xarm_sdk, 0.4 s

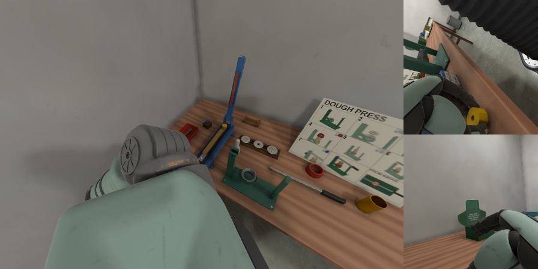R 428 -348 193, 65 60 -47, 76 -48 43, 81, tips 13 -10 103, 18 89 104, 3 90 105. L 62 495 19, 24 17 -96, -57 82 0, 20, tips 13 -24 104, 18 -57 105, 3 -56 105. Base. Head 68 46. Camera 56 75 644, 20 64 -74, 93 -37 -7
right.set_servo_cartesian([427.8, -348.0, 193.0, 137.4, -50.6, 93.1])
right.set_gripper_position(850)
right.move_thumb(12.6, -10.3, 103.3)
right.move_index(17.8, 89.0, 104.3)
right.move_middle(3.4, 89.6, 105.3)
left.set_servo_cartesian([62.0, 494.6, 18.6, 179.8, 17.1, -145.2])
left.set_gripper_position(209)
left.move_thumb(13.2, -23.8, 103.9)
left.move_index(18.2, -56.5, 105.0)
left.move_middle(3.3, -56.0, 105.3)
base.move(0.0, 0.0, 0.0)
head.move(68.4, 46.3)

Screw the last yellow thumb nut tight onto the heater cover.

right.set_servo_cartesian([427.6, -348.1, 193.1, 137.4, -50.6, 93.1])
left.set_servo_cartesian([68.9, 489.5, 77.3, 179.7, 17.1, -145.0])
left.set_gripper_position(51)
left.move_thumb(14.4, -40.3, 98.9)
left.move_index(17.6, -45.9, 101.9)
left.move_middle(3.6, -48.8, 102.8)
base.move(0.1, 0.1, 0.0)
head.move(68.3, 46.3)
